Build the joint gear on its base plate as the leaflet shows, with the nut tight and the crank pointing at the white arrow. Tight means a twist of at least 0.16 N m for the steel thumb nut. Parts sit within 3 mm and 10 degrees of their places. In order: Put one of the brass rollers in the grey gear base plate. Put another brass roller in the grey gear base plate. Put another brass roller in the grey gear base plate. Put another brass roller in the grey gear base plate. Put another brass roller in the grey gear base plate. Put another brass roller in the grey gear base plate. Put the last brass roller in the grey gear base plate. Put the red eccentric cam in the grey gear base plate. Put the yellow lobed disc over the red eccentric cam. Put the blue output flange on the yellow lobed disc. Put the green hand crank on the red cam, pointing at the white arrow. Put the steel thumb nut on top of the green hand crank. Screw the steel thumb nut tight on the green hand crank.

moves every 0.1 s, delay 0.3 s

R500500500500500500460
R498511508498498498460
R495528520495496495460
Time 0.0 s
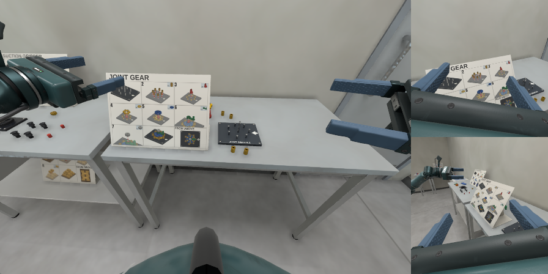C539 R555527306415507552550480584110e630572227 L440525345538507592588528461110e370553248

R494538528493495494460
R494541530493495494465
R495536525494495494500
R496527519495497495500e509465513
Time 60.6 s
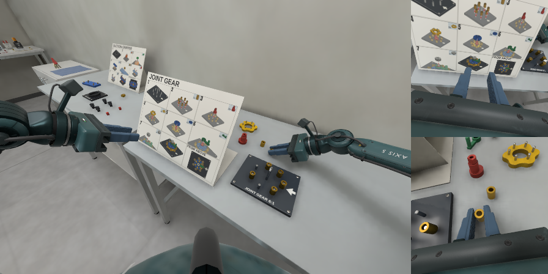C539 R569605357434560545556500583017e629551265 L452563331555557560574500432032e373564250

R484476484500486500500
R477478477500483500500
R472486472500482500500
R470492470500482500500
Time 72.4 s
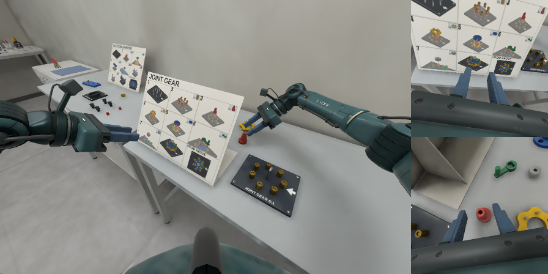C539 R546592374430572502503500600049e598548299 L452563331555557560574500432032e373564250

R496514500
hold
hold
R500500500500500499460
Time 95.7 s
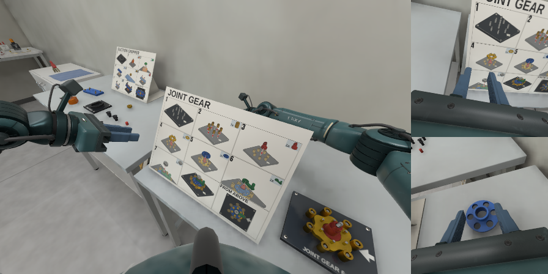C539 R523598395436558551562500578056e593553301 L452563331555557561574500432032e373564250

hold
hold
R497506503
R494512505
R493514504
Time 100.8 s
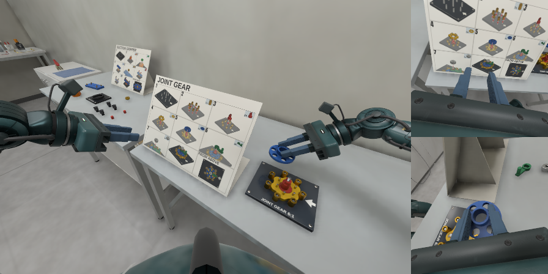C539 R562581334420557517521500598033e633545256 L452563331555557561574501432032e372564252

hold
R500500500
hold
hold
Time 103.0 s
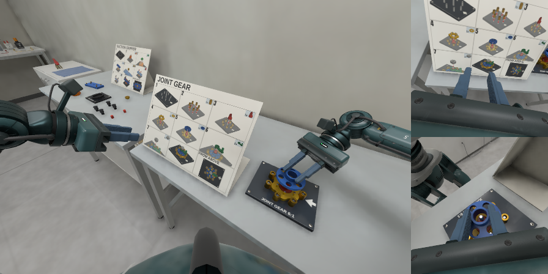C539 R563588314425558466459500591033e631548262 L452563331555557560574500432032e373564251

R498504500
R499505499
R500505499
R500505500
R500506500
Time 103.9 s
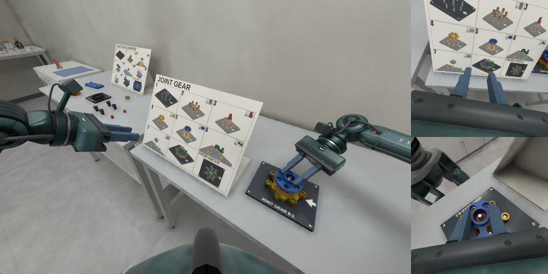C539 R563591313425558466459500591033e630549262 L452563331555557560574500432032e373564250

R500506500
R500505500
R500505500
R500505500
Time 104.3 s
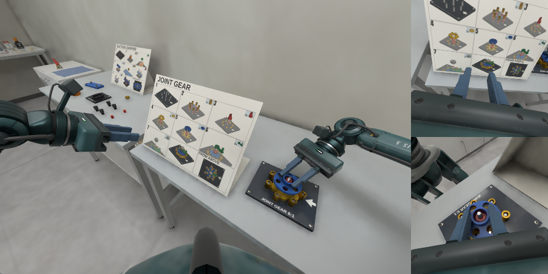C539 R563594313425558467459500591033e630550262 L452563331555557560574500432032e373564250

R500505500
R500506500
R500505500e499499503
Re500497501
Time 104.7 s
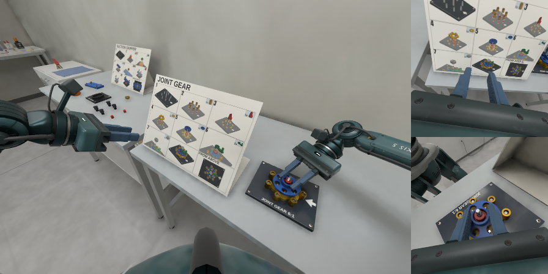C539 R563596313425558467459500591033e630551263 L452563331555557560574500432032e373564250

R500500500500500500500
hold
hold
R500500500500500500515
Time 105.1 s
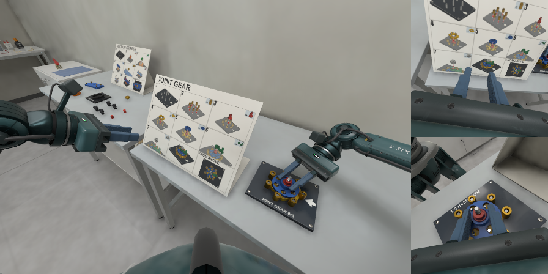C539 R563598313425558467459500591033e630551263 L452563331555557560574500432032e373564250

R500500500500500500511
hold
hold
R499493502500503500500
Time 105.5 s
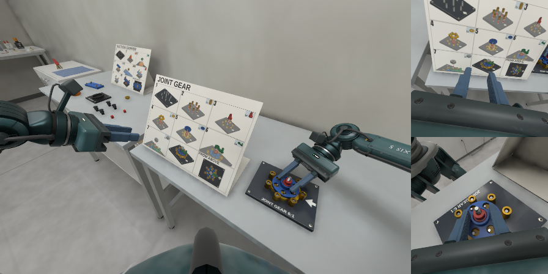C539 R563598313425558466459500591042e630551263 L452563331555557560574500432032e373564250

R498475505500510499500
R495463512501516498500
R491465523501518497500
R487476533501518497500
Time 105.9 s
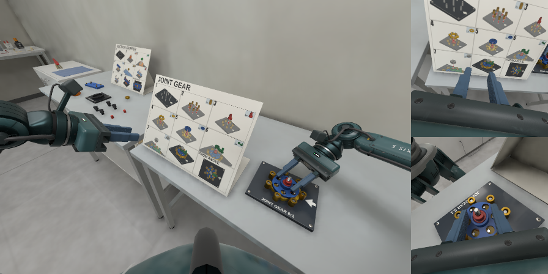C540 R563596314424558469462500593044e630550263 L452563331555557560574500432032e373564250

R483491540501518498500
R482503543500519498500
R482509544500519498500e490501521
R482512544501518497500
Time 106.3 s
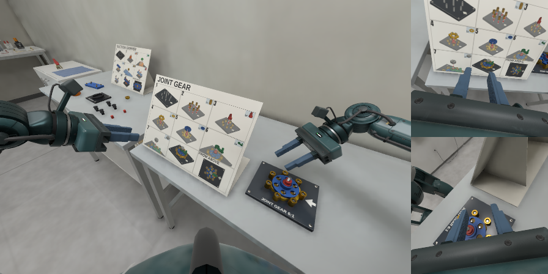C539 R558583325421561491489500599044e631546261 L452563331555557560574500432032e373564250

R482512544500519497500
R482511543500519497500
R481511543500519497500
R479510543500519497500
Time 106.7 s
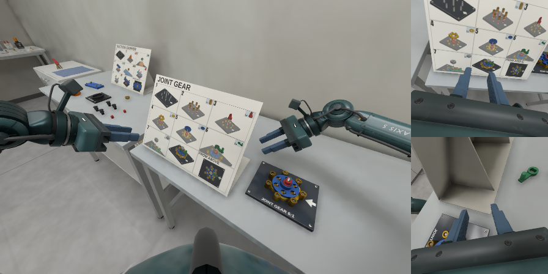C539 R550586345424564513517500599044e627547270 L452563331555557561574500432032e373564250

R478509541500519497500
R478508540499519497500e475491528
R477506540499519497500e471488529
R476505540499519497500e466488530
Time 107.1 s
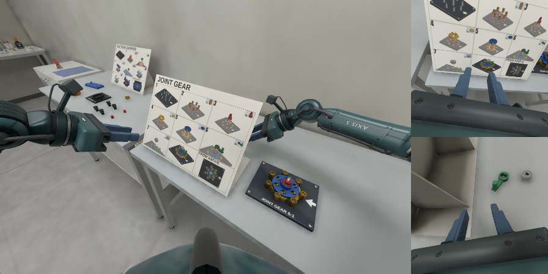C539 R541590364433567533544500590044e619548281 L452563331555557561574500432032e373564250

R476506539499519498500e462489529
R478507536499517498500
R482507530499514498500
R488507521500511498500
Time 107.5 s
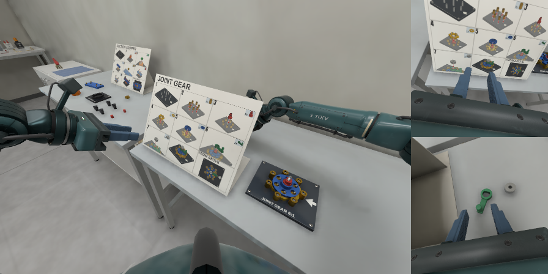C539 R531592381447570548568501574044e606543294 L452562331555557561574500432032e373564251

R495504510
hold
hold
hold
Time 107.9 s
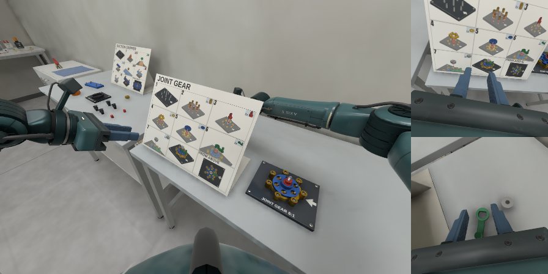C539 R524595393458572556580500560044e592541303 L452562331555557561574500432032e373564251

hold
R500501500500501500500
hold
R500501501
hold
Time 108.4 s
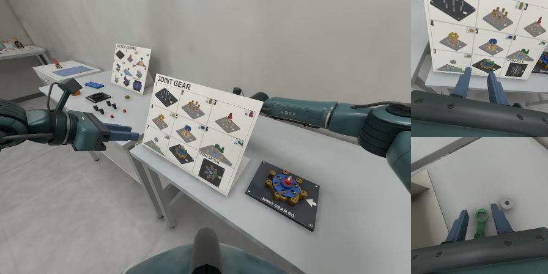C539 R524595393459572556580500559044e591541304 L452562331555557560574500432032e373564251

hold
hold
R498512501500499500507
R496523502
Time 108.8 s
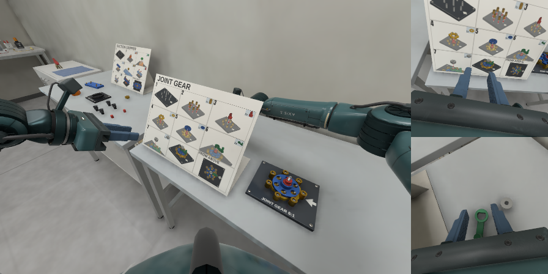C539 R524595393459572557581500559044e591541304 L452562331555557560574500432032e373564251

R496525503500499500500
R497519503
R498511502
hold
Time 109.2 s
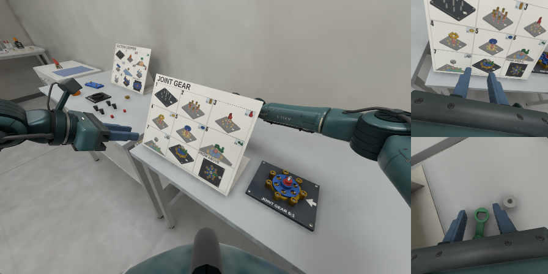C539 R523602394459572556580500560051e589544304 L452562331555557560574500432032e373564251

hold
hold
hold
hold
R500499500
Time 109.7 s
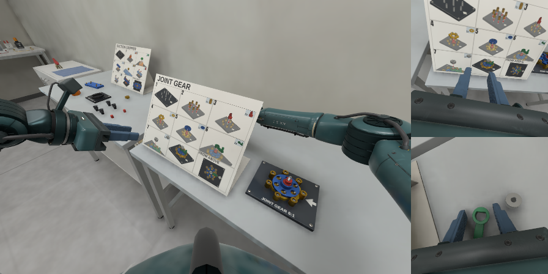C539 R522606395458572556580500560051e587547305 L452562331555557560574500432032e373564251

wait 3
R500500500500500500460
R500500500500500500460
R500500500500500500460
R500500500500500500460
hold
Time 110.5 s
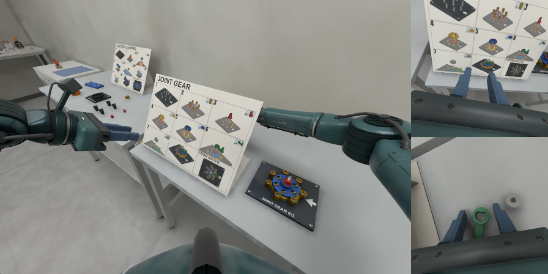C539 R522605395458572556580500560049e587547305 L452562331555557560574500432032e373564251

hold
R501489500500499500500
R503468498500497500500
R505453497500495501500
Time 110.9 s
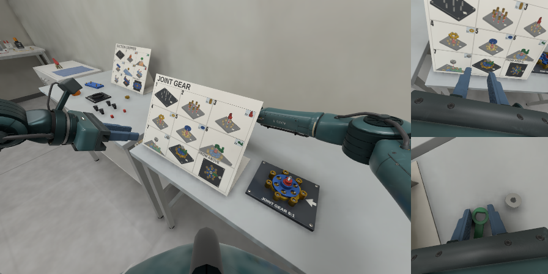C539 R522605395458572556580500560031e587547305 L452562331555557560574500432032e373564251

R507451496501492502500
R512455493503490503500
R518459487505488505500
R524469477506488506500
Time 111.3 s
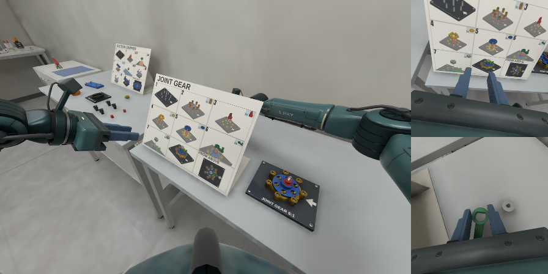C539 R523593394456571554578500563031e590542304 L452562331555557560574500432032e373564251

R527482468505491507500
R527492462504493507500
R526497459503494505500e538505464
R524501457502495504500e535503461
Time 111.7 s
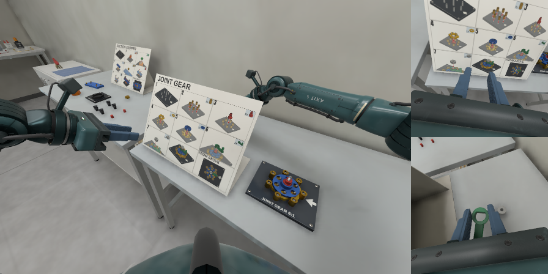C539 R531576388443564551566499575031e603540297 L452562331556557560574500432032e373564251

R523503456501496503500
R522504455500496501500
R520503454499495499500
R519504453498495498500
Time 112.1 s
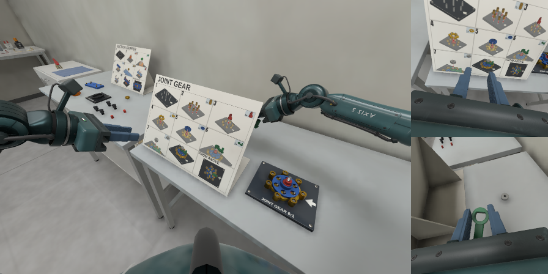C539 R543574370434557549559500581031e621543280 L452563331556557560574500432032e373564251

R519504453497494497500
R519505452497493496500
R518506452496492495500
R516508452496491494500
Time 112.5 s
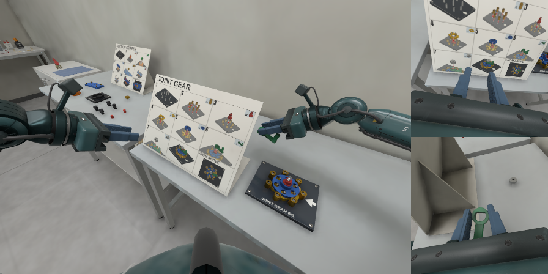C539 R552574349431557545554499584031e631543262 L452563331556557560574500432032e373564251

R515512453495490492500
R512517460495490492500
R508523472497491494500
R505521484498494496500
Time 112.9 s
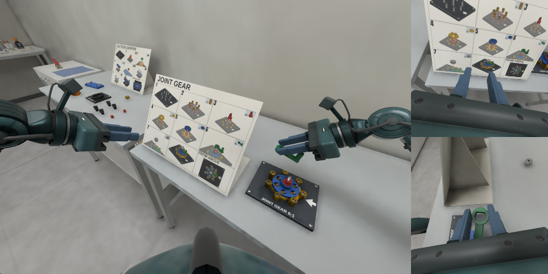C539 R560577328431564534544499590031e636541245 L452563331556557560574500432032e373564251

R502510493
hold
R500501500
hold
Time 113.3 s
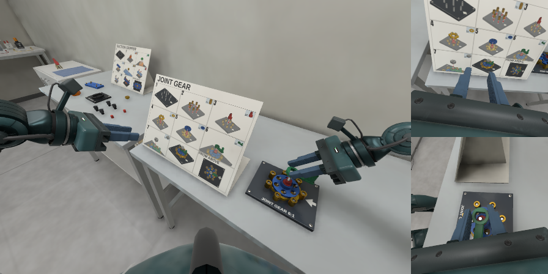C539 R563585315434572523532500595031e637540238 L452563331555557560574500432032e373564251

R499505501
R498513500500501500500
R499514500
R500507500
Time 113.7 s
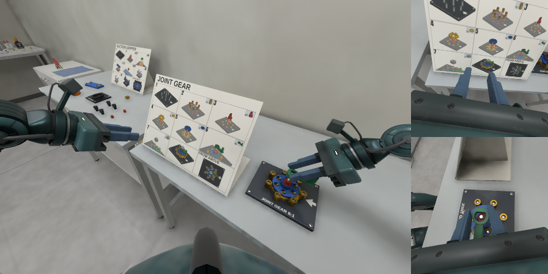C539 R563586315434572522532500595031e637540238 L452563331555557560574500432032e373564251

R500502500
hold
hold
hold
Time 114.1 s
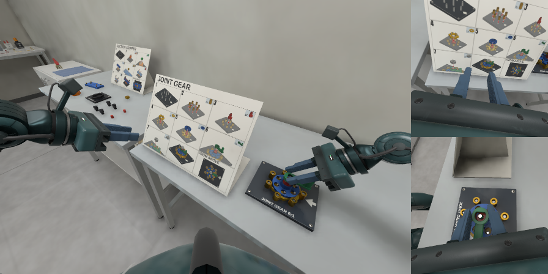C539 R563590315434572523532500595031e637541238 L452563331555557560574500432032e373564251

hold
R500501500
R500504500
R500506500
R500506500
R500505500
R500505500
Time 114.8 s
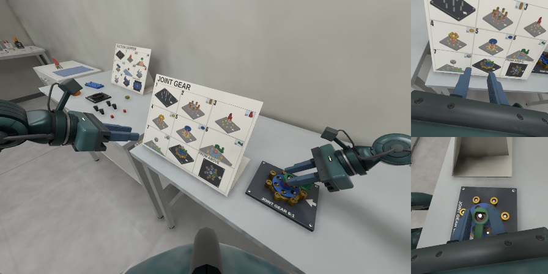C539 R563591315434572523533500595031e637541239 L452563331555557560574500432032e373564251

R500505500
R500503500
hold
hold
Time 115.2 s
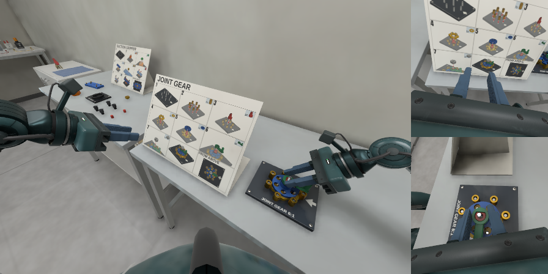C539 R563593315434572523533500595031e637541239 L452563331555557560574500432032e373564251

R500502500500500500517
hold
hold
hold
R498488505500502500500
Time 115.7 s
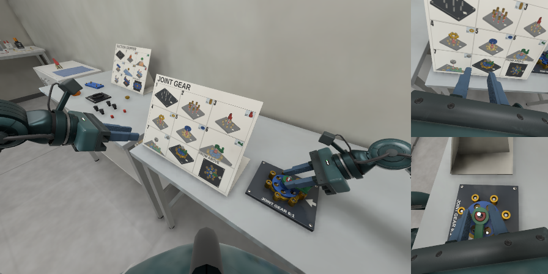C539 R563594315434572523532500595039e637541239 L452563331555557560574500432032e373564251

R496469513500506501500
R492466526501508502500
R487480540501508502500e496501533
R483496549501508502500e492503542
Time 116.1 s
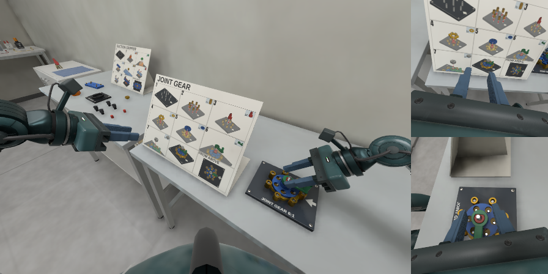C539 R562590317435572525535500594048e637541239 L452563331555557560574500432032e373564251

R483505551501508502500e488505544
R483510550501508502500
R484511551502508502500
R484513551502509502500
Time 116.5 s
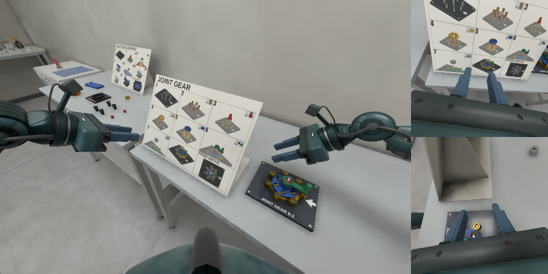C539 R556584335436569533546500589048e635542252 L452563331555557561574500432032e373564250

R484513551502509502500
R484512551502508502500
R484511551502508502500e473506534
R484512551502509501500
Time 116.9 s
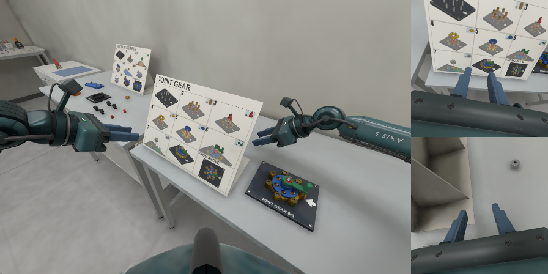C539 R549588357438566542557500582048e627545270 L452563331555557561574500432032e373564251

R485512550502509501500
R485513550502509501500
R485513551503509501500
R486513546503508501500
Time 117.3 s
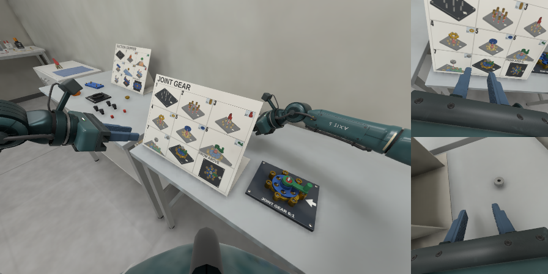C539 R542593380442564551566501575048e614549287 L452563331555557561574500432032e373564251

R489512537502507501500
R494510524501505501500
R499506510
hold
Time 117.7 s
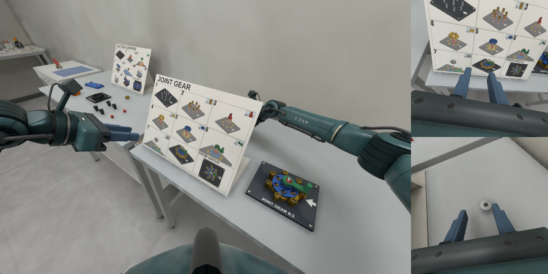C539 R535598401447561559575500567048e597554299 L452563331555557561574500432032e373564251

hold
hold
hold
R498507503
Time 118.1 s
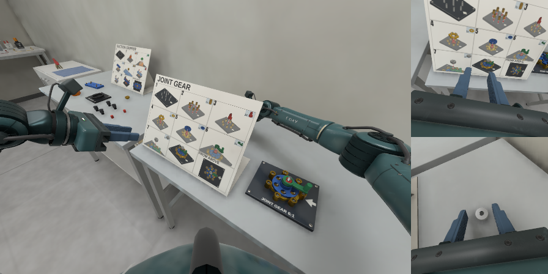C539 R534600405448560561577500564048e589556302 L452563331555557560574500432032e373564251

R496513506
R495514506
R496511505
R498506503
hold
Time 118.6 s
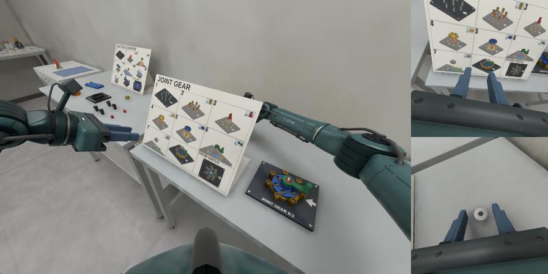C539 R533603406449560561577500564048e587558303 L452563331555557560574500432032e373564251

R500500500
hold
R500500500500500500460
R500500500500500500460
R500500500500500500460
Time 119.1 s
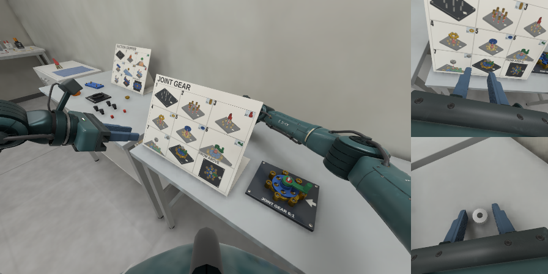C539 R532606408449560561577500564048e583559304 L452563331555557560574500432032e373564251

R500500500500500500466
hold
hold
R501498498
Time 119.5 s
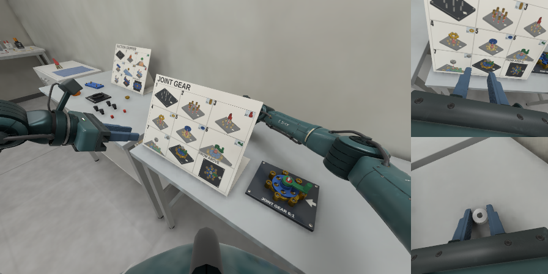C539 R532606408449560561577500564028e583559304 L452563331555557560574500432032e373564251

R505485486500498500500
R510472472500495500500
R515474460500494500500
R516484452500494500500
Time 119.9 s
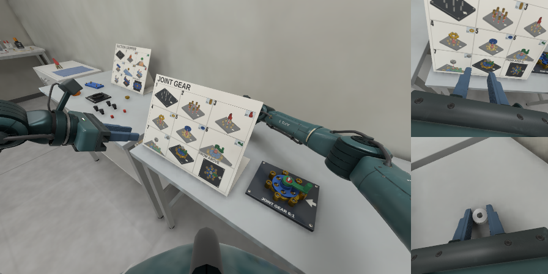C540 R533605406448560561576500565027e584559303 L452563331555557560574500432032e373564250

R516490450500494500500e546486469
R516492449499494500500
R517492449499494501500
R517492449500494501500
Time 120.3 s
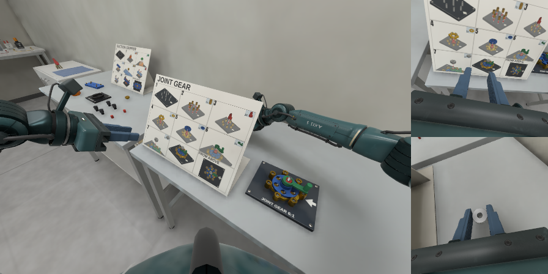C539 R539595388444560557571499570027e605553294 L452563331556557560574500432032e373564251

R517492449500494500500
R517492449499494500500
R517492449499494500500
R517492450500494500500
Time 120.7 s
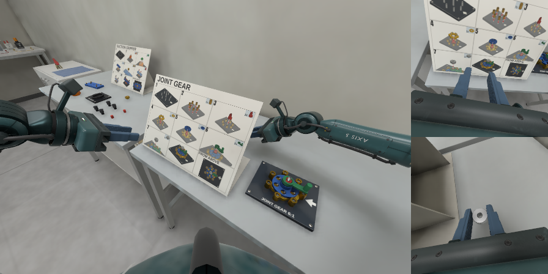C539 R546592366439560552565499576027e621548279 L452563331556557560574500432032e373564251

R517492450500494500500
R517492449499495501500
R517492449499495501500
R516493451500494500500
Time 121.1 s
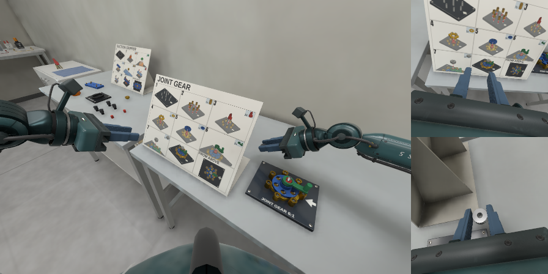C539 R554588344436560547559499581027e632546260 L452563331556557560574500432032e373564251

R514496458500494500500
R511498468500496500500
R506499482
hold
